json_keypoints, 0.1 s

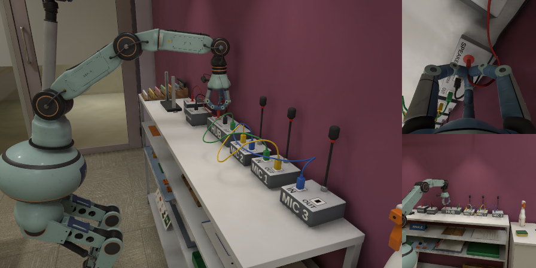R 607 -147 101, 1 0 -100, 100 -6 1, 1, tips 0 -9 133, 7 4 134, -7 3 134. Base. Camera 175 -1228 424, 29 89 -35, 95 -31 0
{"arm": {"points": [605.4, -146.4, 221.0, 596.8, -146.4, 100.9, 617.4, -147.5, 101.2], "thumb": [0.0, -9.4, 133.2], "index": [6.9, 3.8, 133.7], "middle": [-6.9, 3.3, 133.5]}, "base": [0.0, 0.0, 0.000]}

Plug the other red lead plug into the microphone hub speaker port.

{"arm": {"points": [604.5, -146.2, 215.0, 596.1, -146.1, 94.9, 616.1, -147.2, 95.2], "thumb": [0.0, -4.8, 130.6], "index": [0.1, 0.0, 129.3], "middle": [0.0, -0.4, 129.0]}, "base": [0.0, 0.1, 0.000]}
